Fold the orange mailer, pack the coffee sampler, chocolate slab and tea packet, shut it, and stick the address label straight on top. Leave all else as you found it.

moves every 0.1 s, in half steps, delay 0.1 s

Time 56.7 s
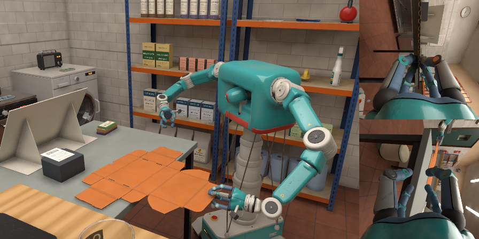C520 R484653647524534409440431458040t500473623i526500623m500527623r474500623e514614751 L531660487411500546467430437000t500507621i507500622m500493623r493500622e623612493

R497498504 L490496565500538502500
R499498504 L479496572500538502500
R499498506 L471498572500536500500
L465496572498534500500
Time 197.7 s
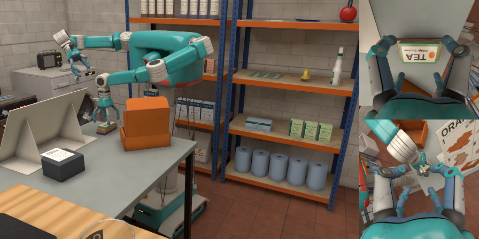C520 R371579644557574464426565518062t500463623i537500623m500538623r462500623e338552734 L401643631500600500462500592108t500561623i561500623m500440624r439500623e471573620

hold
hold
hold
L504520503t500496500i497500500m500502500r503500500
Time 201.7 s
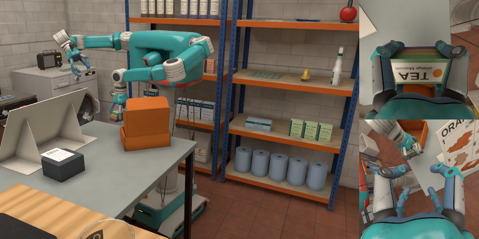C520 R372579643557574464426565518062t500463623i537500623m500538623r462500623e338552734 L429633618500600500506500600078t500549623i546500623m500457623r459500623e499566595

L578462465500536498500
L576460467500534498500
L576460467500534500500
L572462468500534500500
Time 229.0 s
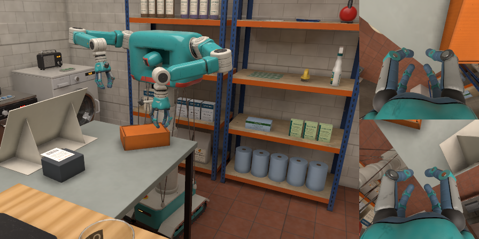C520 R399596637513598486404516523036t500476623i525500623m500525623r475500623e350540701 L480621560500600500410500544034t500525624i523500624m500478624r478500624e545555588

R420450536499496518500 L516462498t500497500
R450468523500498512500 L510474501
R484488510 Li501500500m500499500r499500500
hold
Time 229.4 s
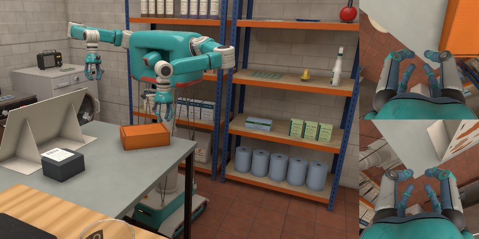C520 R385588643503599486402506521036t500476623i525500623m500525623r475500623e345533711 L483614560500600500410500544030t500522624i521500623m500479623r479500623e548551589

R502498500
hold
L500498502500500502500
L495500505501502504500
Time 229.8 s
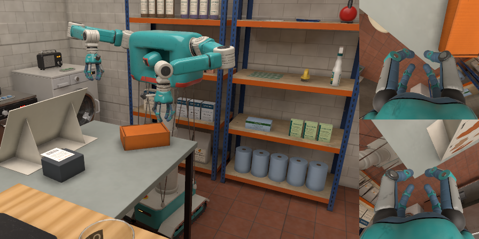C520 R385588643503599486402506521036t500476623i525500623m500525623r475500623e345533712 L483615560500600500410500544030t500522623i522500623m500478623r478500623e548551589

L488502510503504509500
L480504515504506513500e502500500
L473504520505506519500e504494501
L466504523507506523500e504496501
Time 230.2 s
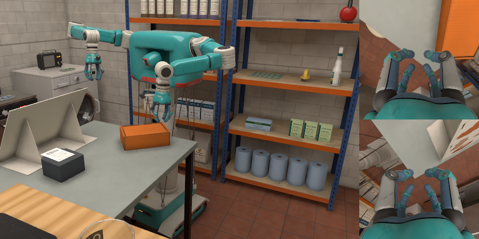C520 R385588643503599486402506521036t500476623i525500623m500525623r475500623e345533711 L479616562493600503412492547030t500522623i522500623m500478623r478500623e549552589

L461504529506506527500e506498501
L455502532507506531500e512502504
L453498533509506536500e512502504
L448494535510504540500e512500504
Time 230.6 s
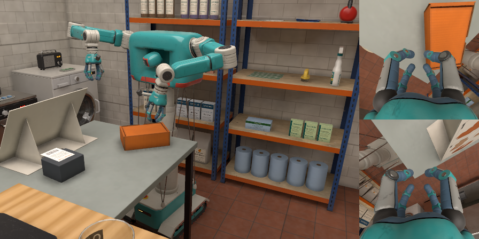C520 R385588643503599486402506521036t500476623i525500623m500525623r475500623e345533711 L468616569468594510420468550030t500522623i522500623m500478623r478500623e551551589

L448492537510502542500e514500504
L446484534508498544500e514500504
L447478528507492546500e514498504
L452474521507488546500e514498504
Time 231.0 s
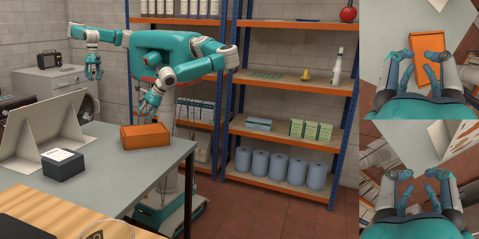C520 R385588643503599486402506521036t500476623i525500623m500525623r475500623e345533711 L457615576444581515432444547030t500522623i522500623m500478623r478500623e553551590

L458468512505484545500e514498504
L465466503503476545500e514496504
L475466492504470543500e517500507
L485470482502466539500e517504507
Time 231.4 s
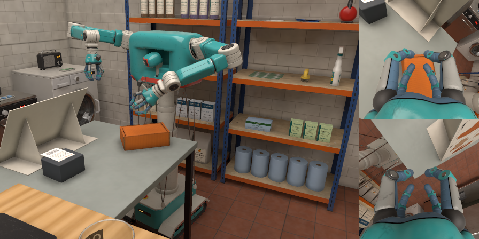C520 R385589643503599486402506521036t500476623i525500623m500525623r475500623e345533711 L448608577419558507448422536030t500522623i522500623m500478623r478500623e555550590

L497474469499460534500
L512484459498454526500e516500504
L526486451497450522500e517498507
L542498450496448516500
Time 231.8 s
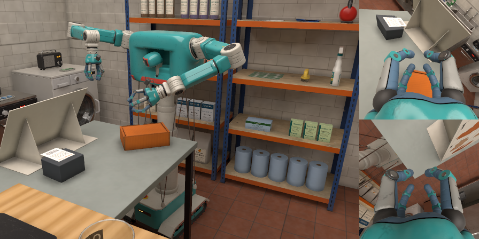C520 R385589643503599486402506521036t500476623i525500623m500525623r475500623e345533711 L448604569410538481458412522030t500522623i522500623m500478623r478500623e559550592

L554500448495446509500
L568514452496446501500
L576516453495446495500
L585522460493448491500
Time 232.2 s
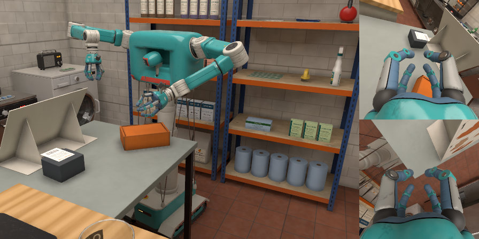C520 R385588643503599486402506521036t500476623i525500623m500525623r475500623e345533711 L460605557423532446457410508030t500522623i522500623m500478623r478500623e562549593

L592524469494450487500
L594524478496452483500
L593522486497456479500
L590522493497460477500
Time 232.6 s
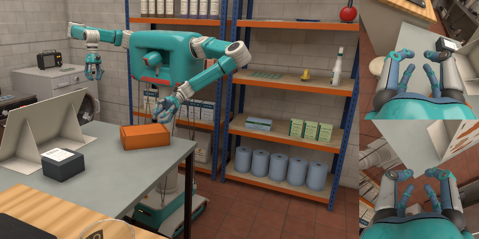C520 R385588643503599486402506521036t500476623i525500623m500525623r475500623e345533711 L483611550455537419446416492030t500522623i522500623m500478623r478500623e565548595

L583518498499464480500
L576514503499468480500
L566510506499474482500
L556506506498478484500
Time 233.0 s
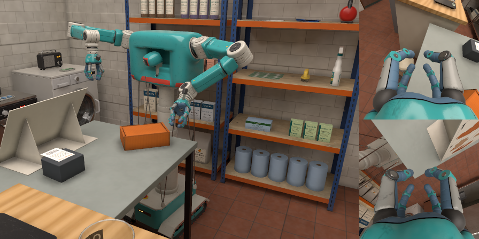C520 R385588643503599486402506521036t500476623i525500623m500525623r475500623e345533711 L499615549478541411438424480030t500522623i522500623m500478623r478500623e567549595

L545504509500484486500e500496498
L533502507502488488500
L519500505501492494500
hold
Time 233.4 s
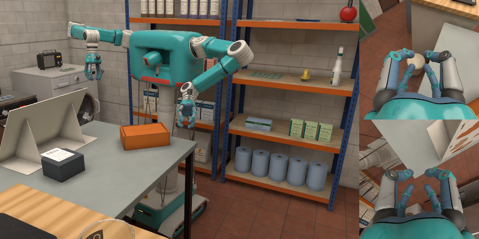C520 R385588643503599486402506521036t500476623i525500623m500525623r475500623e345533711 L508616550492543410434430473030t500522623i522500623m500478623r478500623e568548596

L502498502
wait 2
R500498502 L500496502 B500501498
B502501491
B505501478
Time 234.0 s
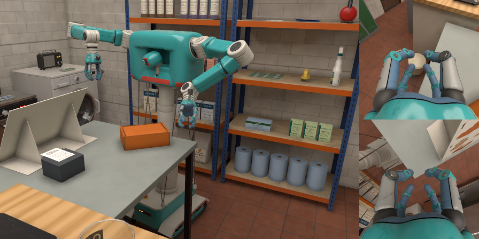C520 R385588643503599486402506521036t500476623i525500623m500525623r475500623e345533712 L507616550493543410434430472030t500522623i522500623m500478623r478500623e567548595

R498498502 L498498500 B508501462
L496498501 B511500449
R498498502 L496498499 B513498439
L496498497 B515497429
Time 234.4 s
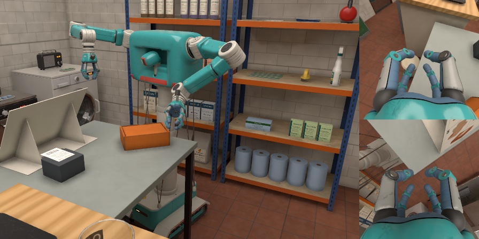C520 R375588652501599486406505533036t500476623i525500623m500525623r475500623e344533725 L485616544481543411431430481030t500522623i522500623m500478623r478500623e549548581

B517495424
L498498502 B518492425
B518490430
R500498502 B518488439
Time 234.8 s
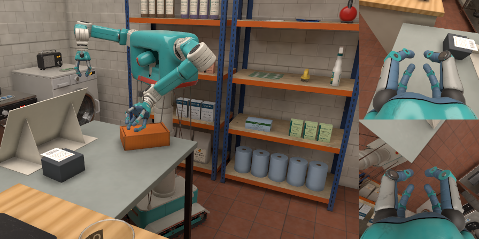C520 R362588670498599486416506553036t500476623i525500623m500525623r475500623e347533744 L444616540462543418428430497030t500522623i522500623m500478623r478500623e521548564

L502498500498500500500 B517486452
L504498499 B516483461
B514481471
R498498500 B512480481
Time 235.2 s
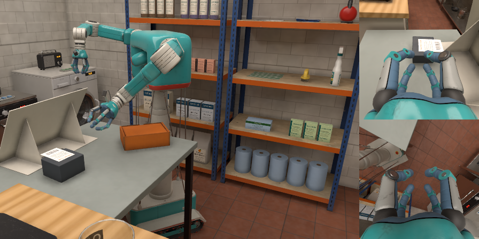C520 R352588687495599487428506569036t500476623i525500623m500525623r475500623e354533765 L407616544446542427429431512030t500522623i522500623m500478623r478500623e484548551

R500498498 B509478493
L504496501 B505477505
L508496499
hold
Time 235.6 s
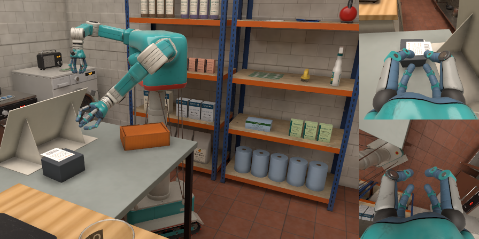C520 R349589689495599487430506572036t500476623i525500623m500525623r475500623e354533769 L400617544444542429429431514030t500522623i522500623m500478623r478500623e474548548

hold
hold
hold
hold
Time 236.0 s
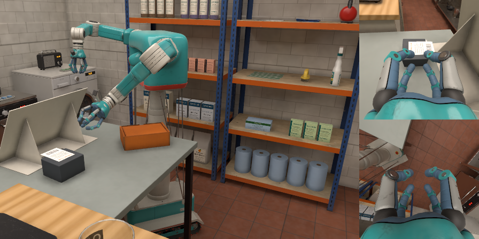C520 R349588689494599487430506572036t500476623i525500623m500525623r475500623e354533769 L400616544444542429429431514030t500522623i522500623m500478623r478500623e474548548

hold
hold
hold
L482516501501488506500 B500500500
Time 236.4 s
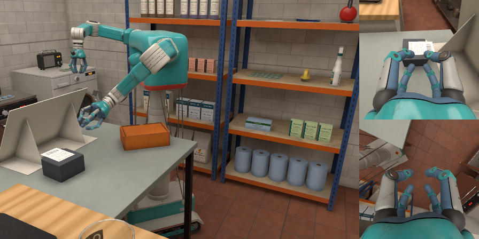C520 R349588689494599487430506572036t500476623i525500623m500525623r475500623e354533769 L400616544444542429430431514030t500522623i522500623m500478623r478500623e474548548

L461532504500476512500
L450540509500472514500
L453540505500470512500
L453540505500470512500
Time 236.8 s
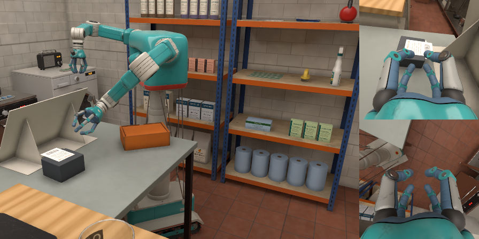C520 R349589689494599487430506572036t500476623i525500623m500525623r475500623e354533769 L392623545453538420434425503030t500522623i522500623m500478623r478500623e463557551

L453540505500472514500
L451542503500474514500
L454544499500478510500
L458540494501486506500
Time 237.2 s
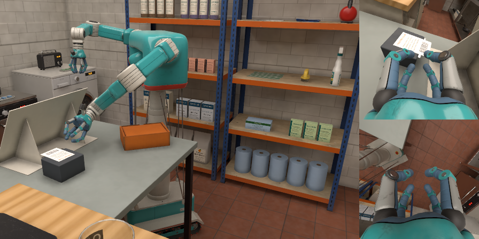C520 R349588689494599487430506572036t500476623i525500623m500525623r475500623e354533769 L380634545469534411443419489030t500522623i522500623m500478623r478500623e446573561

L466534487
L481520489
hold
hold
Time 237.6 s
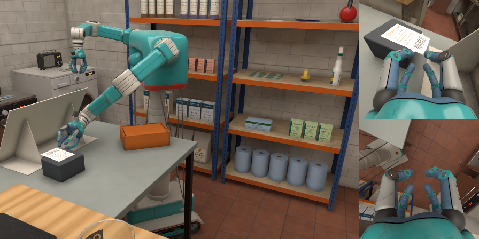C520 R349588689494599487430506572036t500476623i525500623m500525623r475500623e354533769 L376640543471534411444418487030t500522623i522500623m500478623r478500623e443577565

hold
hold
hold
L495500491
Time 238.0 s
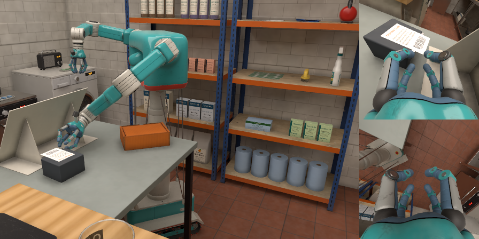C520 R349588689494599487430506572036t500476623i525500623m500525623r475500623e354533769 L376640543470534411444418487030t500522623i522500623m500478623r478500623e443577565

L491502480
L489502478
L491500480
L493498481500502502500
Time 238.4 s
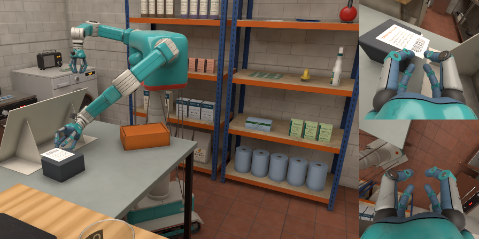C520 R349588689495599487430506572036t500476623i525500623m500525623r475500623e354533769 L374641539470534411444418487030t500522623i522500623m500478623r478500623e442577565

L493498481
L493498481500500500500
L492498485
L496496489
